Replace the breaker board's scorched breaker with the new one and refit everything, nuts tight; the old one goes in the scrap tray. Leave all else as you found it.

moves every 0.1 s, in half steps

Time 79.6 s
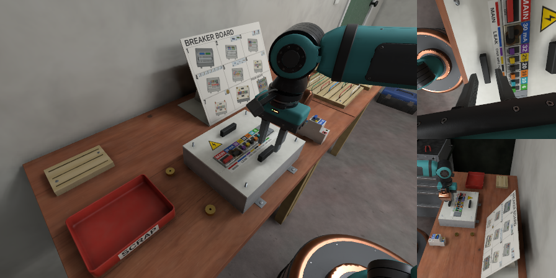C542 R542590344500600501426500568032

hold
R501500499
hold
R501502499
R500512500
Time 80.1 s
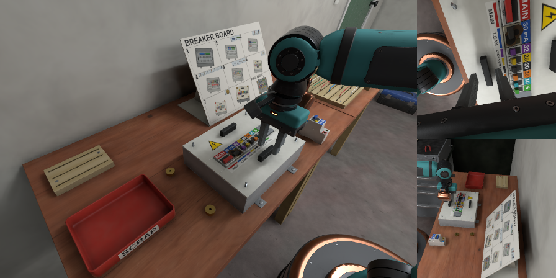C542 R542591343500600500430500572032

R500524500
R500528500
R501526499
R501518499
R501512499
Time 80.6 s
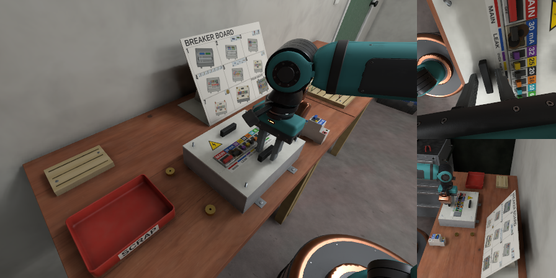C542 R542597343500600500430500572032

R501506499
hold
hold
R501498499500500500468
hold
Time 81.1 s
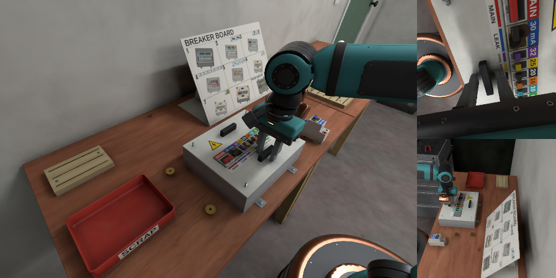C542 R542598343500600500430500572020

hold
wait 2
R501494499
R501490499
R501484499
R501480501
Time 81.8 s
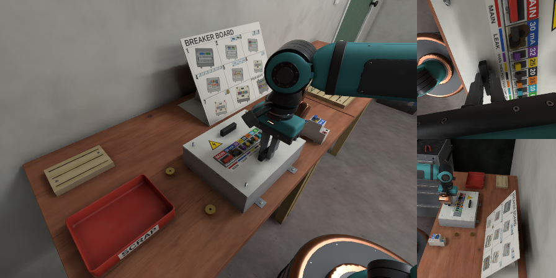C542 R542597343500600500430501572012

R501474501
R503466500
R501466499501500501500
R501468499
R501478499
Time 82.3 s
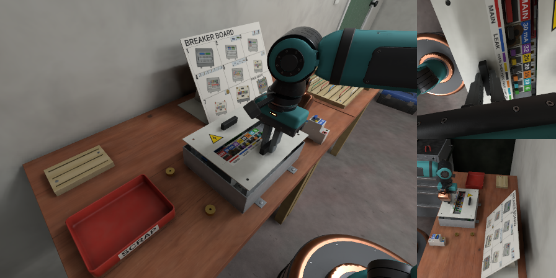C542 R542591343500600500430500572012

hold
hold
hold
R486480495
R467464488
